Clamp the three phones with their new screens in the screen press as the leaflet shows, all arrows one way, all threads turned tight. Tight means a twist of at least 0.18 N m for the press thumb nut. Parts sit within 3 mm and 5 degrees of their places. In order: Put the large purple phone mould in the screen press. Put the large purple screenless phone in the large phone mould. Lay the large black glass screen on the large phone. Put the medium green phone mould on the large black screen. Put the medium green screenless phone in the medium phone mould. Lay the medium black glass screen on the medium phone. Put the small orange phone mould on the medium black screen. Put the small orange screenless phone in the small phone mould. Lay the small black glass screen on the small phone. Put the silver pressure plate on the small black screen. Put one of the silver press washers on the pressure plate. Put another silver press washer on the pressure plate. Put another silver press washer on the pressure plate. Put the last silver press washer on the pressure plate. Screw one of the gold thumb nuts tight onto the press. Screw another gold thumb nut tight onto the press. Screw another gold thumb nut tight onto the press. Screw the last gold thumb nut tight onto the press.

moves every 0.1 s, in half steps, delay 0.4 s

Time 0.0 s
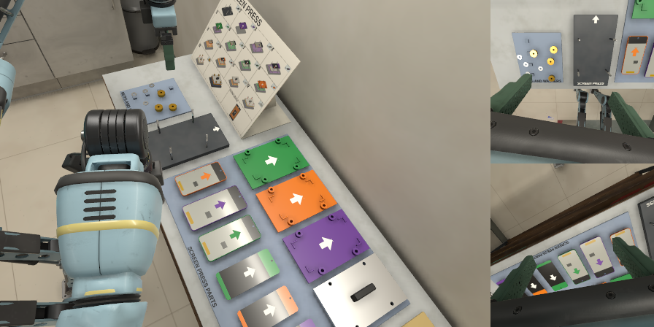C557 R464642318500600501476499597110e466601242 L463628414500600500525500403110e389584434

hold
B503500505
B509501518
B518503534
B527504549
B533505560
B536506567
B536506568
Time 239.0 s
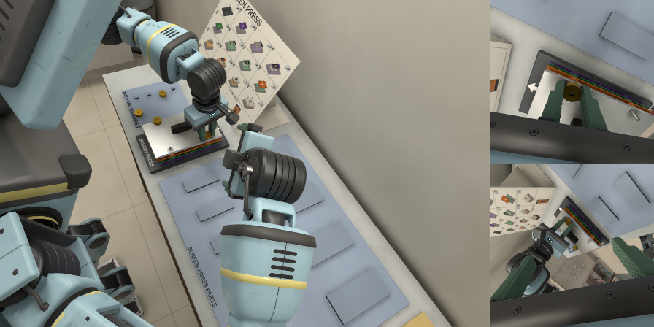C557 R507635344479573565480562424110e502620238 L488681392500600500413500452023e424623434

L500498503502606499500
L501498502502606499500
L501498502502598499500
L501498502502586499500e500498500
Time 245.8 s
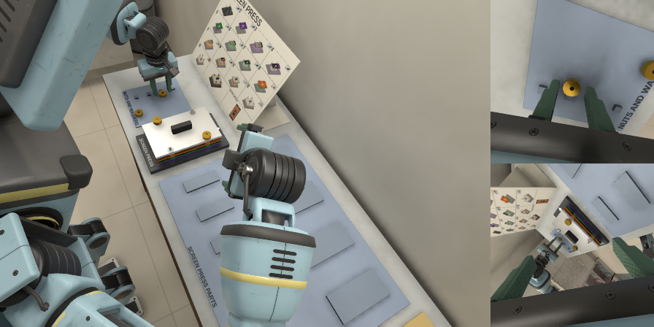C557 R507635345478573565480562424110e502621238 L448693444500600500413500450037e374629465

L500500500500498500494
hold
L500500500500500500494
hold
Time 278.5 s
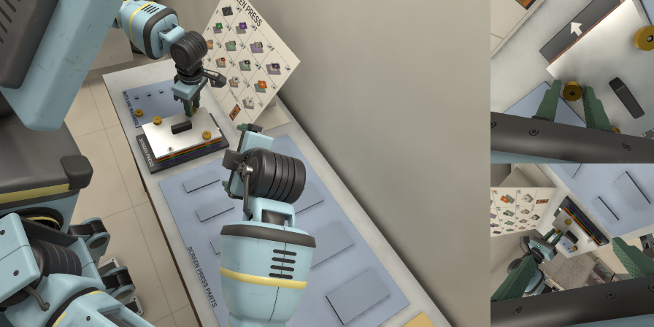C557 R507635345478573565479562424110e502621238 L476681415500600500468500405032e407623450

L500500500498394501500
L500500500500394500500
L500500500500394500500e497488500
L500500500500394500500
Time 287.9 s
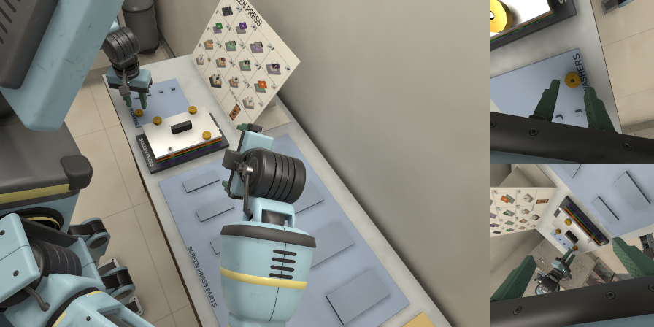C557 R507635345478573565480562424110e502621238 L432687421500600500400500509036e369627466

L500516500
L500510500
hold
hold
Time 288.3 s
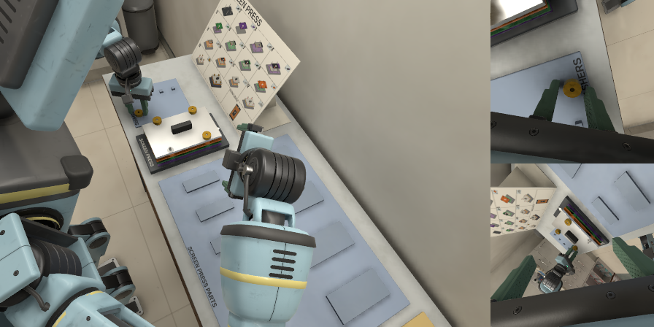C557 R507635345478573565480562424110e502621238 L432694421500600500400500508036e370631466

L500500500500500500494
hold
hold
L500500500500500500494
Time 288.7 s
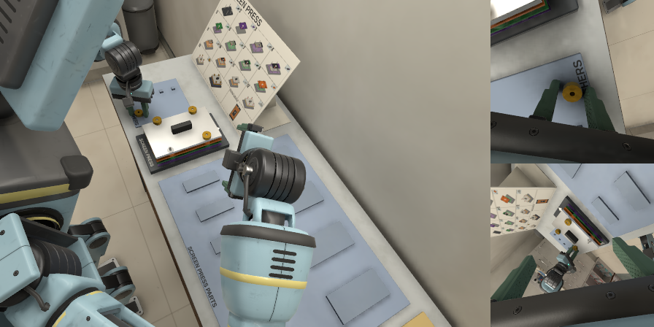C557 R507635345478573565480562424110e502621238 L432696421500600500400500508036e370632466

hold
L500500500500500500494
hold
hold
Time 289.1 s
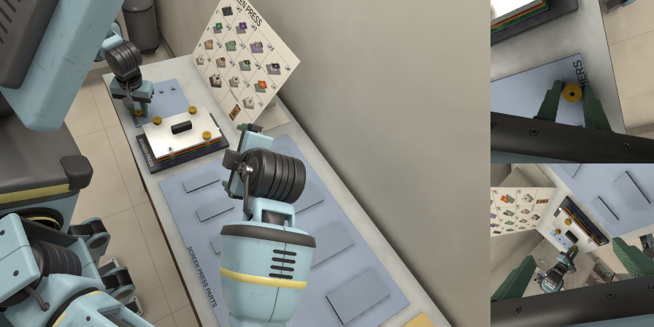C557 R507635345478573565480562424110e502621238 L432696421500600500400500508026e370632466

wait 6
L500490500
L500474500
L500452500
L502438499500498500500e502466499
L503438495500492500500e507464496
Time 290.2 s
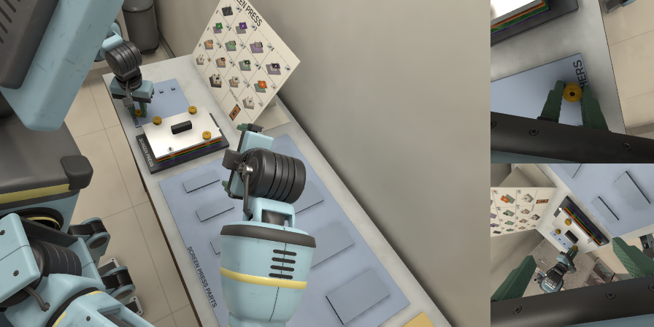C557 R507635345478573565480562424110e502621238 L432696421500600500400500508025e370632466

L506448489500486500500e514474495
L511464485500478500500e522482494
L514478480498470501500e524486494
L519486476500466500500
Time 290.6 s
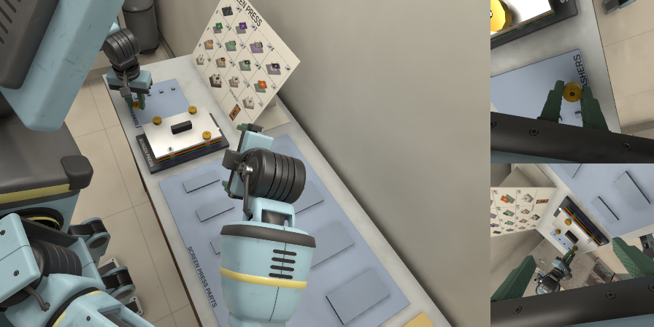C557 R506635345478573565480562424110e502621238 L432685421501600500400501507025e370628466

L519496476500464500500
L519500476500462500500
L520496474500462500500
L519496473500462500500
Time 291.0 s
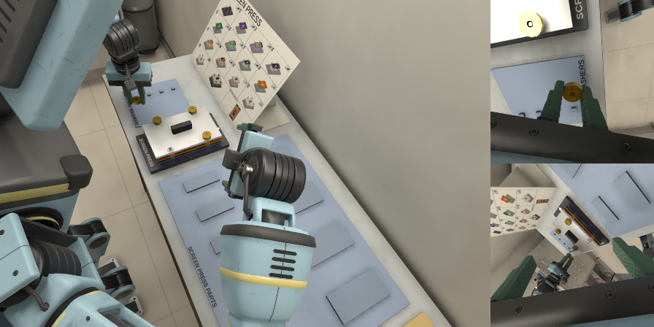C557 R506634345479573565480562424110e502620238 L436678417500600500401500486025e375622464

L519496473499462498500
L520496474499462498500e532490488
L520496474498462501500e533488487
L519496473498462501500e531488486
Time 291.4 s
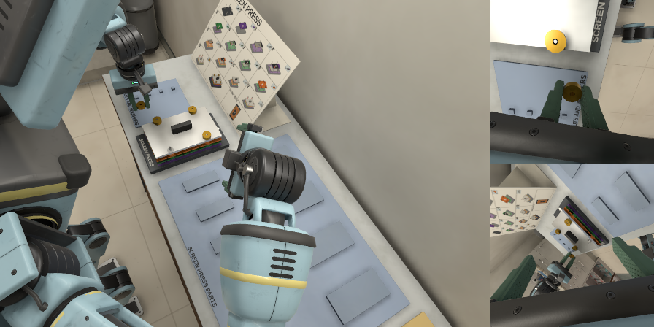C557 R507635345479573565480562424110e502620238 L440678411500600501409500458025e383622462

Re499496498 L520494474500462500500
L519500476500462500500
L519498473500460500500
L522490473500460497500e529482482
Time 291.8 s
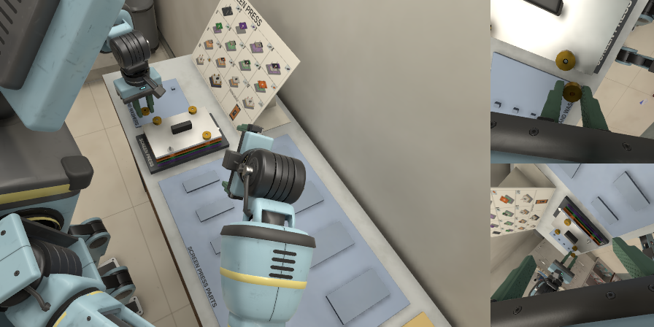C557 R507634345479573565480562424110e502620238 L444676405500600500425500434025e389620460

L517498474500462500500
L517498474500462500500
L520498474500462500500
L520496474499462498500
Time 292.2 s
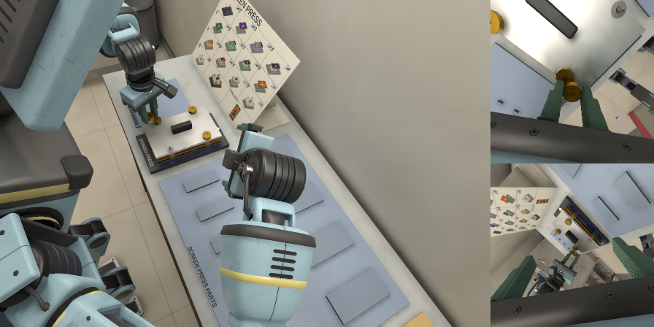C557 R507634345479573565480562424110e502621238 L448676400500600500447500415025e396619456

L519496473499462498500
L519496473500462500500
L520496474500462500500
L519496476500462500500e525488480
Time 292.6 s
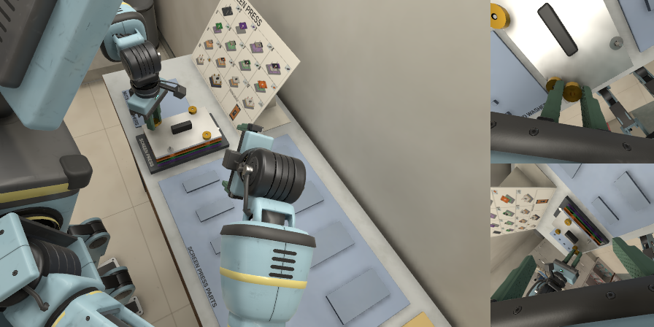C557 R507635345478573565480562424110e502621238 L452675394500600500473500404025e402617453

L519496476500462500500e524488479
L520496474499462498500e523486477
L519498473499462498500e523494480
L517498474500464500500e523492477
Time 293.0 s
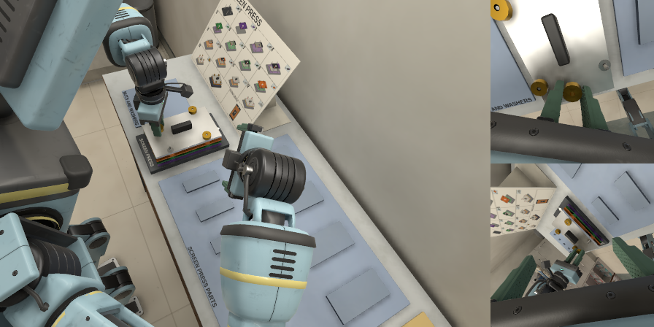C557 R507635345479573565480562424110e502621238 L456675389500600500501500400025e408616448

L519500476500464500500e521492479
L515508481500468500500e520504483
L512510484500476500500e514504488
L508512488500484500500
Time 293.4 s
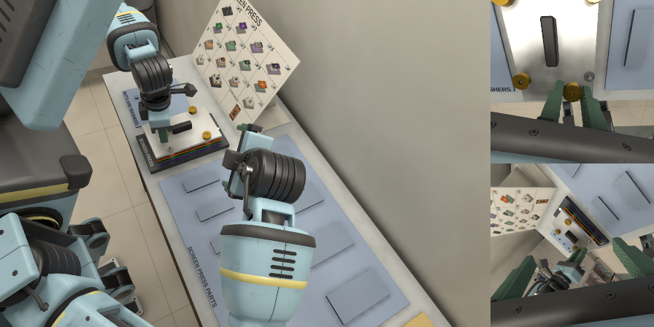C557 R507635345479573565480562424110e502620238 L460674383500600500529500404025e413614444

L506508492500490500500
L503500497
hold
hold
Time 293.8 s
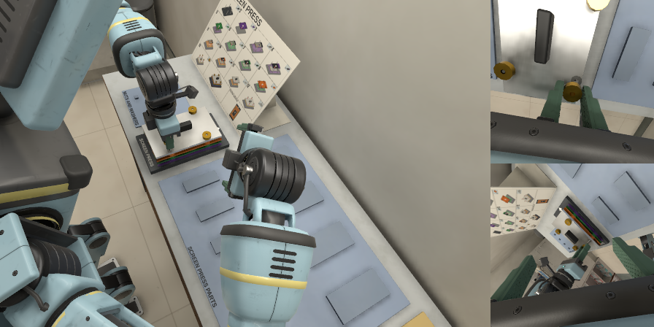C557 R507635345478573565480562424110e502621238 L463676380500600500546500411025e416614441

hold
L502504499
L502506499
hold
L500502500
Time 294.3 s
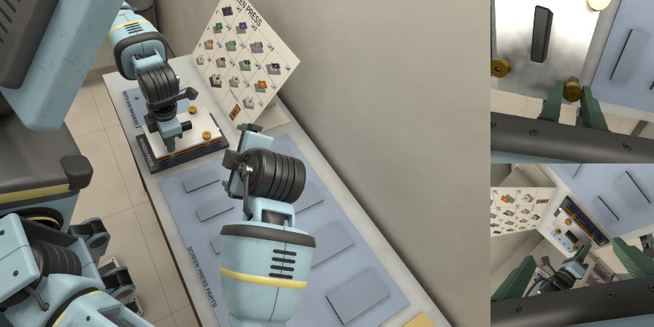C557 R507635345479573565480562424110e502621238 L463676379500600500549500413025e417614440

hold
L500500500
hold
L500502500
L500504500497500500500
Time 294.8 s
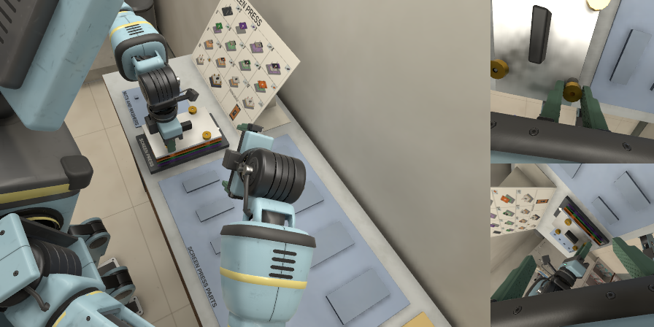C557 R507635345478573565480562424110e502621238 L464677379500600500548500413025e417615440

L500508500
L500510500500500500500
L500512500
L500512500
L500510500
L500506500
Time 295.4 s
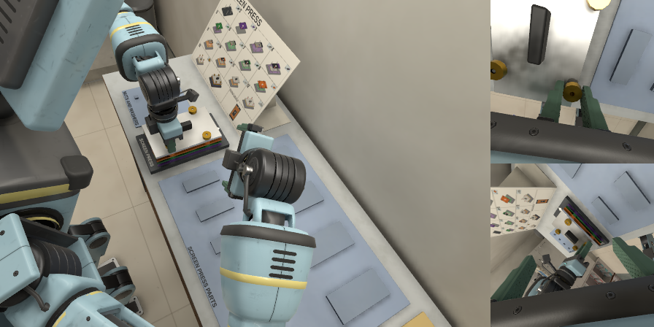C557 R507635345478573565480562424110e502621238 L464678379500600499548499413025e417616440

hold
L500504500500508500500
L500504500500544500500
L500504500500584500500e498508504
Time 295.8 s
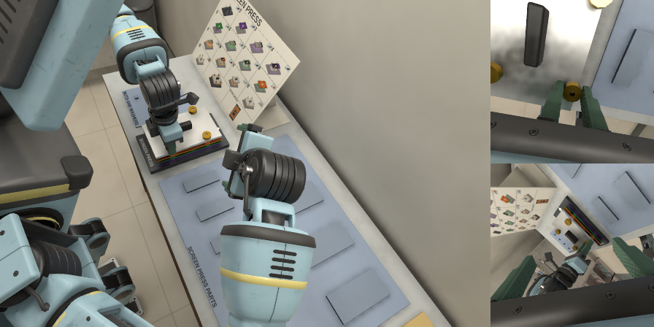C557 R507635344479573565480562424110e502621238 L464680379500600500548500412025e417617440

L500504500500604500500
L500504500500608500500
L500504500500610500500e498510504
L500504500502610499500
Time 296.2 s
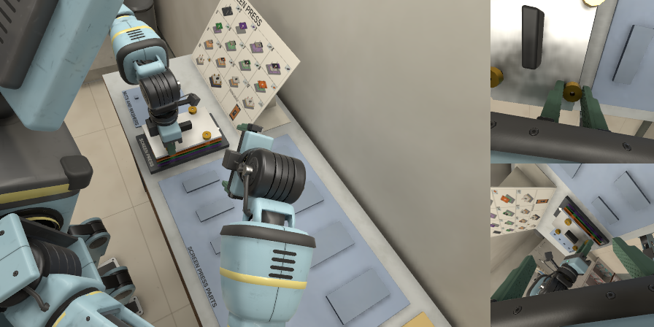C557 R506635344478573565480562424110e502621238 L464680379500600500537500407025e417617440

L500504500502610499500
L500504500500610500500e502506499
L500504500500610500500
L500504500500610500500
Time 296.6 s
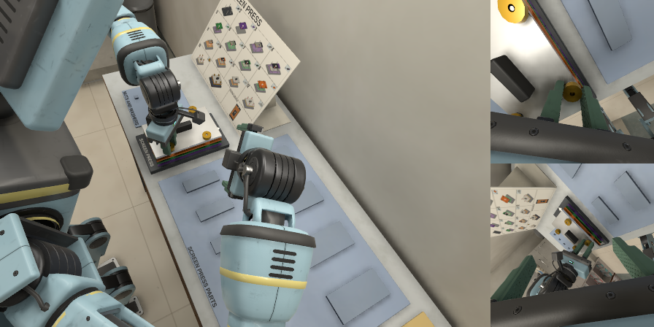C557 R506635345478573565480562424110e502621238 L464680379500600500452500412025e418620441

L500504500500608500500
L499504498502608499500e502504499
L499504498502610499500
L499504498500610500500
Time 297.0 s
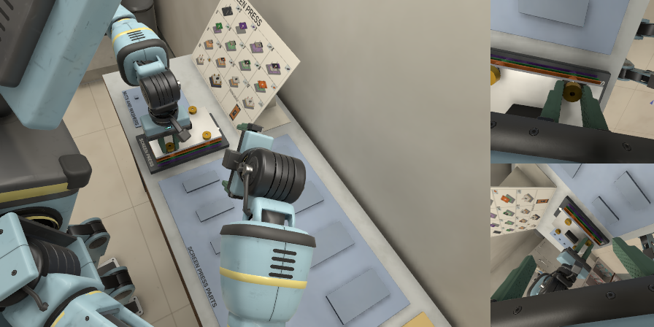C557 R506634345479573565480562424110e502620238 L464680379500600500406500465025e417621441

L499504498500610500500
L499504498500608500500e502502499
L497504500500608500500
L497504500500608500500
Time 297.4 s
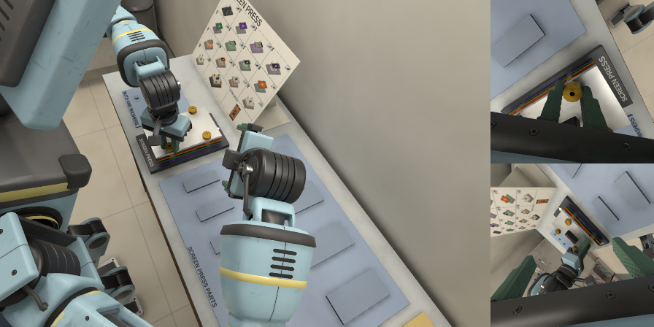C557 R507635345479573565480562424110e502620238 L464681379501600500409501542025e418622441

L497504500500610500500
L497504500500610500500e502502499
L498504501503610500500
L498502501503602500500
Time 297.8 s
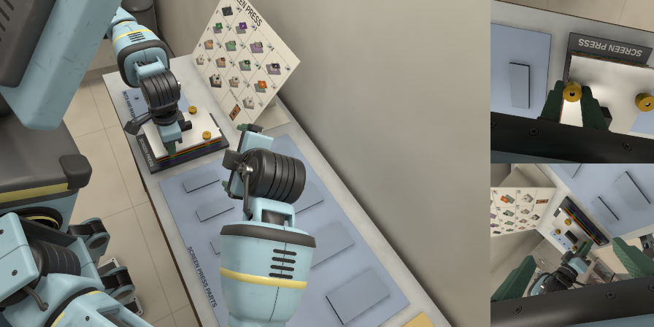C557 R507635344478573565479562424110e502620238 L464681379501600500477501597025e418624441

L498502501500564500500
hold
L498502501500504500500
hold
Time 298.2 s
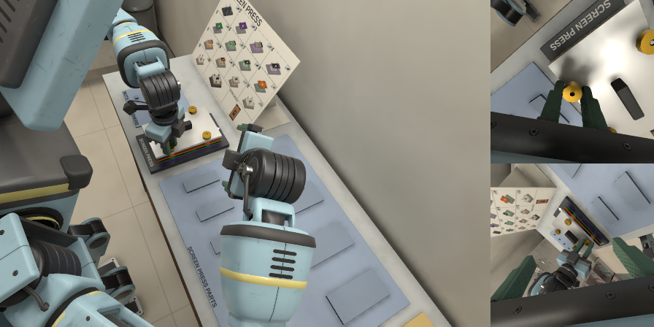C557 R507635344478573565479562424110e502621238 L464681379501600500546500589025e418624441

hold
L498502501501498502510
L498502501501498502507
L500502500500500500500
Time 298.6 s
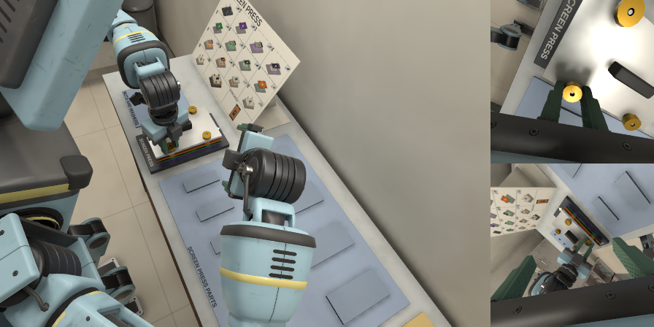C557 R507635344479573565480562424110e502621238 L464681379501600500569500572025e418625441

hold
L500500500500492500500
L500500500500456500500
L500500500500418500500e498494501
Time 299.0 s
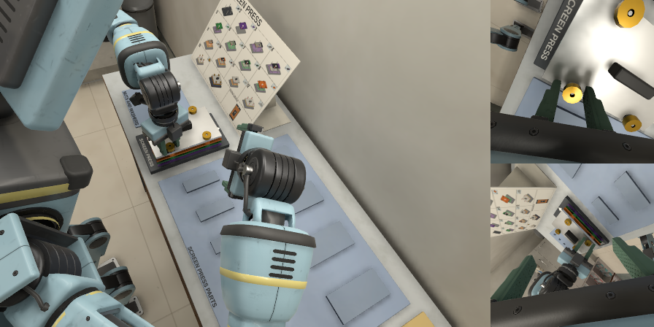C557 R506635345478573565480562424110e502621238 L464681379500600500569500573032e418626441

L500500500500398500500
L500498500500394500500
L500500500498394501500e498494501
L500500500498394501500
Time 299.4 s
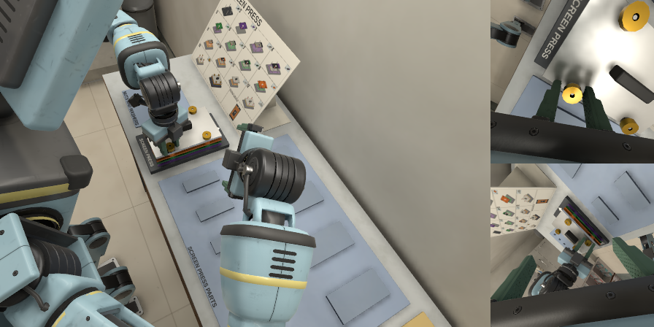C557 R507635345478573565480562424110e502621238 L464681379500600500559500581032e418626441

L500500500500392500500
L500500500500394500500e498494501
L500500500500394500500
L500500500500394500500e500488497
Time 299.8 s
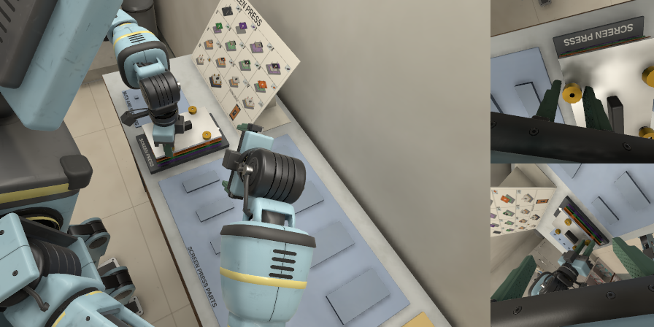C557 R507635345478573565480562424110e502621238 L464681379500600500486500599032e418624441

L500500500500394500500
L500500500500394500500
L500502500498394501500e502498499
L500498500500394500500
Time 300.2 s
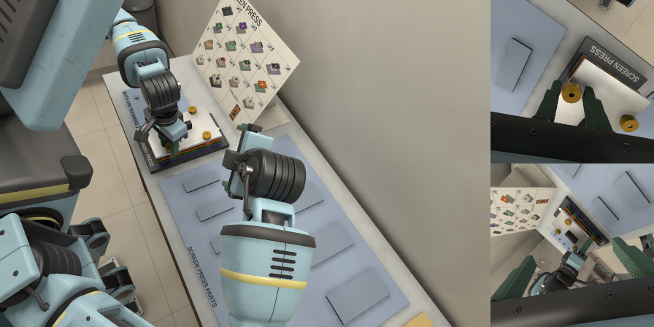C557 R507635344478573565480562424110e502621238 L464681379500600500420500560032e418623441

L500498500500394500500e498492501
L500498500499394498500
L500502500498394501500e500488497
L500502500498394501500
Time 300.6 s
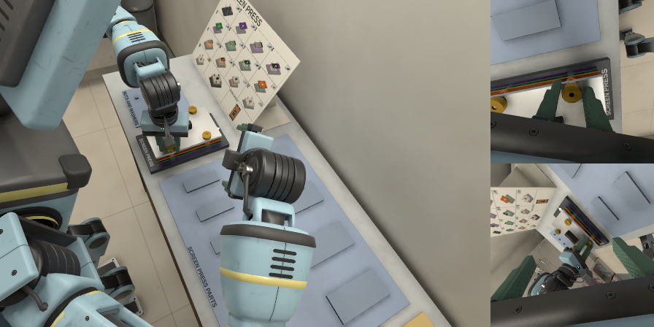C557 R507635345478573565479562424110e502621238 L464681379500600500403500476032e418622441

L500500500500394500500
L500500500500394500500
L500500500500394500500e500486497
L500500500498394501500
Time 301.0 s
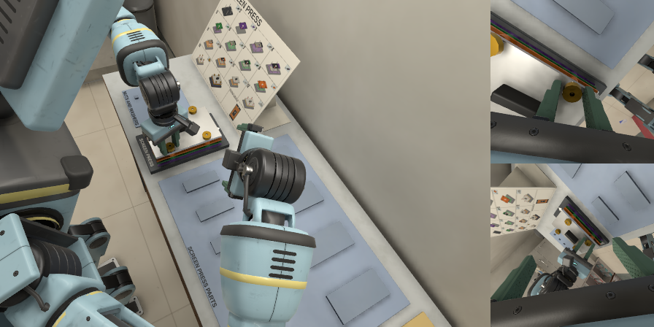C557 R506634345479573565480562424110e502620238 L464681379500600500449500414032e418619440

L500500500498394501500
L500500500500394500500
L500500500500394500500e500484497
L499500498499402498500
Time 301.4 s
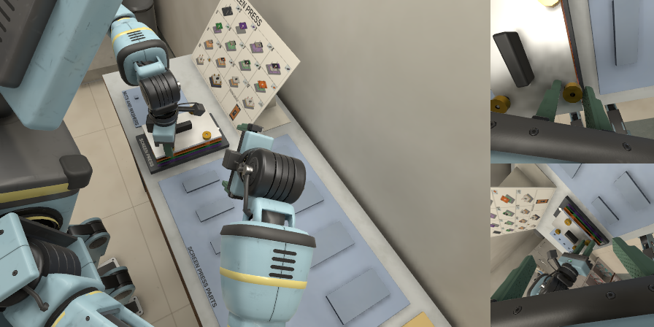C557 R507635345478573565480562424110e502620238 L464681379500600500524500403032e417617440

L500500500500438500500
L500500500500476500500
L500500500
L500500500500500500494
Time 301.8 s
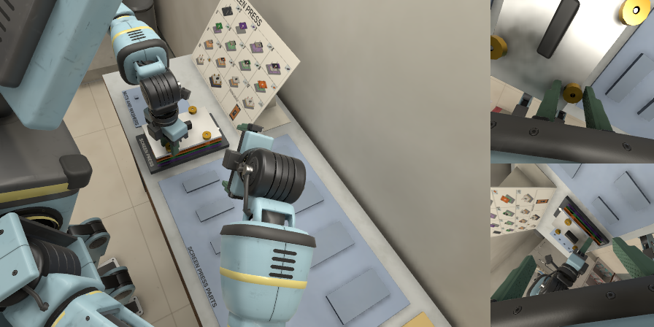C557 R507635345478573565479562424110e502621238 L464681379500600500586500448032e417615440

hold
L500500500500502500494
hold
L499500498500500500494
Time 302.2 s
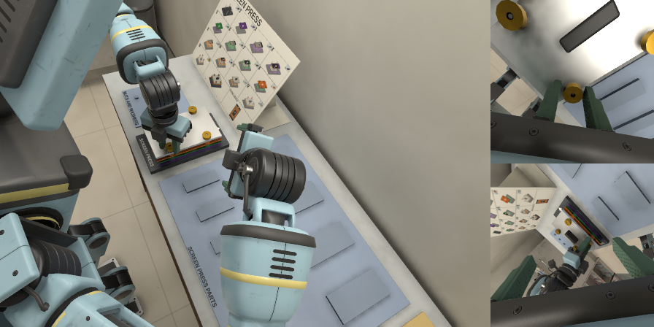C557 R507635345479573565480562424110e502621238 L464681379500600500594500465031e417615440

hold
L499500498500508500500
L500500500500544500500
L500500500500584500500
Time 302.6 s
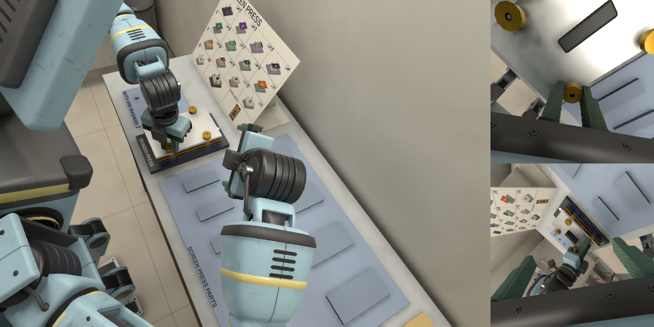C557 R507635345478573565480562424110e502621238 L464681379500600500594500465023e417615440

L500500500500604500500e500510503
L499500498500606500500
L499500498500606500500e498506504
L498500501500608500500
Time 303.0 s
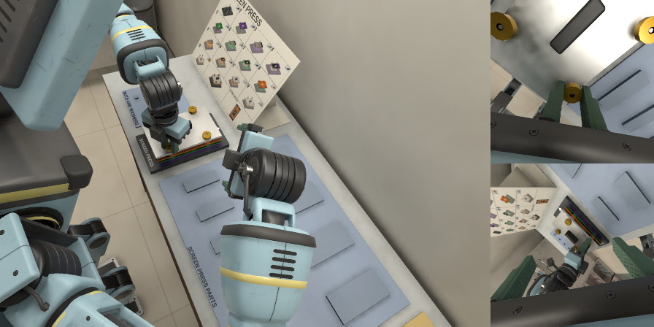C557 R507635345478573565480562424110e502621238 L464681379500600500584500445023e417616440

L498500501502608499500
L498500501502608499500e502506499
L498500501502606499500
L498500501502606499500
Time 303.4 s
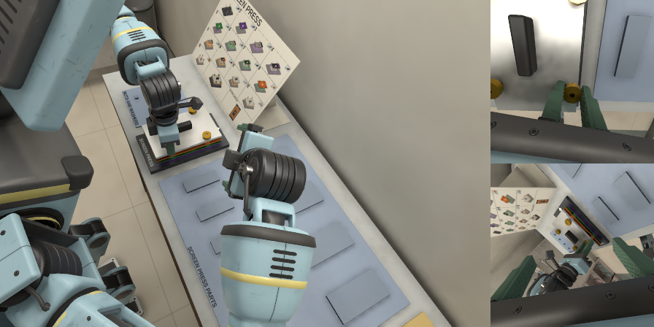C557 R507635345478573565479562424110e502621238 L464681379500600499510499401023e418619440

L498500501502608499500e502504499
L498500501502608499500
L498500501502608499500
L498500501502608499500
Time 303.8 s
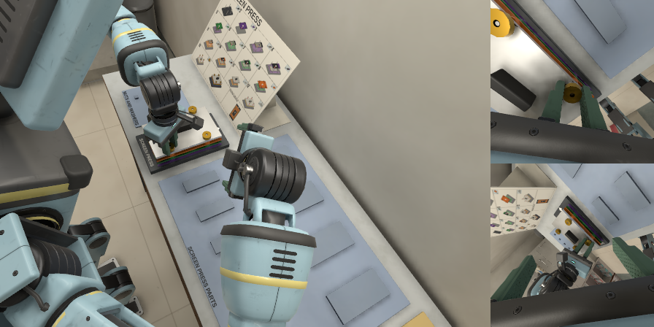C557 R507635344478573565480562424110e502621238 L464681379501600499437500423023e418621441

L498498501502608499500e500502500
L498498501502606499500
L498498501502606499500
L498498501502606499500e500500500
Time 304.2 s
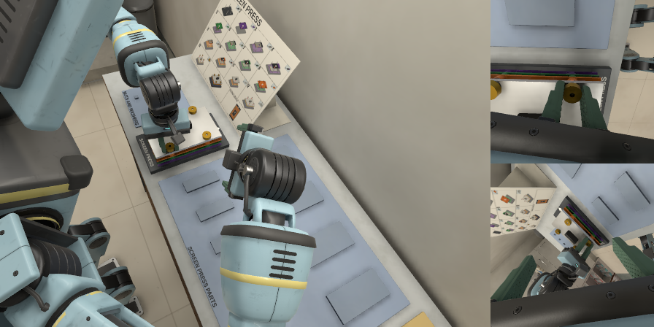C557 R507635344478573565479562424110e502621238 L464681379500600499400500492023e418623441

L500498500502608499500
L500498500502608499500
L500498500502608499500
L500498500502608499500e500500500
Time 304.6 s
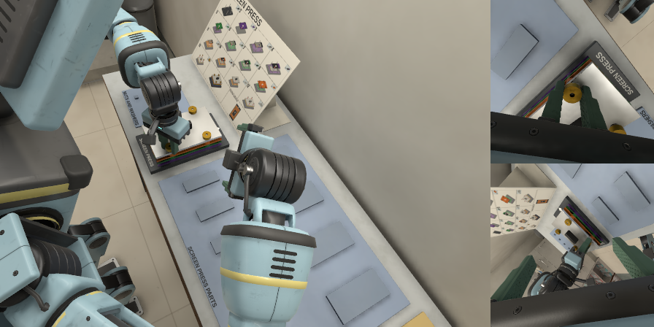C557 R507635345478573565480562424110e502621238 L464681379500600499418500557023e418624441

L500498500502606499500
L500498500500606500500
L500498500500608500500e500500500
L500498500500600500500
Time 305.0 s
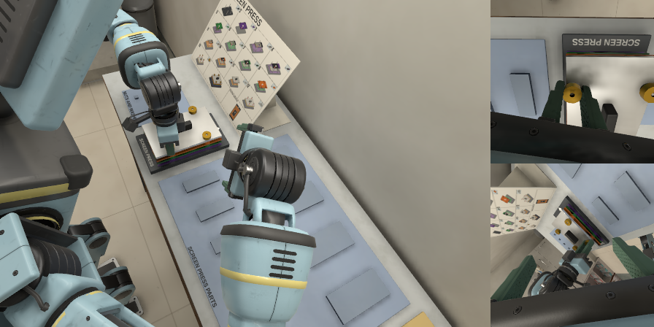C557 R507635345478573565480562424110e502621238 L464681379500600500484500599023e418625441

L500498500500564500500
hold
L500498500500504500500
hold
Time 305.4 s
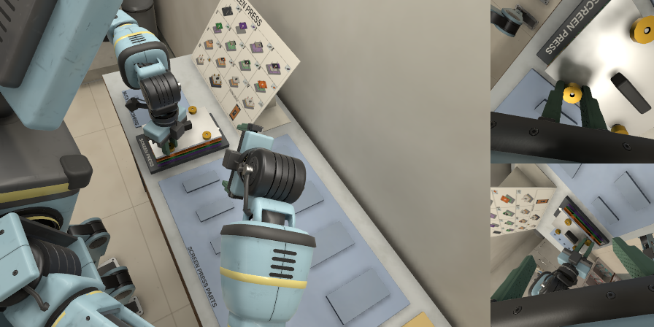C557 R507635345478573565480562424110e502621238 L464681379500600500565500576023e418625441

hold
hold
hold
hold
